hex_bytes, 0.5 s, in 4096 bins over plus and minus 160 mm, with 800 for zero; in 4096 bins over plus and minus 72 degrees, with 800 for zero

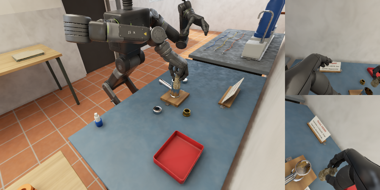R 148 360 609, 1 100 0, 95 0 -31, 16, tips 17 31 124, 24 62 126, 6 63 125, -10 43 56, -22 42 51. L 299 224 896, -29 67 -68, -87 11 48, 96, tips 15 12 123, 21 -106 124, 4 -106 125, -13 -107 122, -28 -104 102. Base. Camera 546, -4 60 80, 100 7 0

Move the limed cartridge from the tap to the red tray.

2FB8CE9597FF8058F4FD17F87F38067FC81080280381180B8008008008008008008037FF804800800800000800800800800800800800800800800800800800800800800800800
